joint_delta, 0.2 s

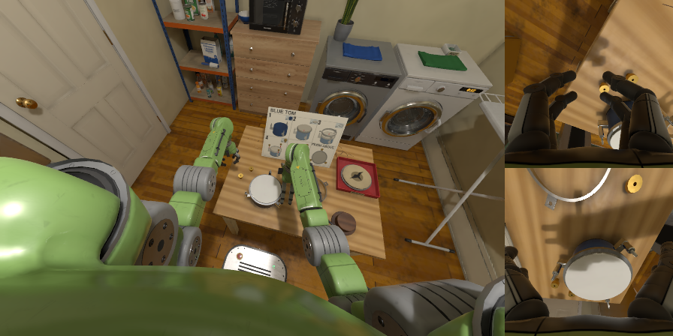R joints -20 -8 57 46 142 116 -28, 489 -46 876, 0 1 -100, -99 -16 0, 126, tips 18 -101 127, 18 102 129, -18 102 129, -18 -103 129. L joints 9 2 70 9 30 -97 141, 550 271 870, 0 0 -100, 51 -86 0, 38, tips 19 27 146, 18 -27 147, -18 -27 146, -18 27 147. Torso joints 804. Base. Camera 99 19 1635, 49 13 -86, 26 -97 0

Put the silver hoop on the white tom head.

R566522472495503484544500t500500500i500500500m500500500r500500499 L500499501500500500500499t500500500i500501500r500499500 B500500500
